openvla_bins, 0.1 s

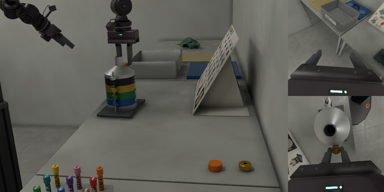R -72 -131 1332, 5 95 30, -93 -6 36, 29. L -349 -233 1571, 63 52 58, 56 22 -80, 95. Base. Camera 438, -5 -95 -30

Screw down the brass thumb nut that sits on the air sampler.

128 128 128 131 167 140 39 128 128 128 128 128 128 219 128 128 128
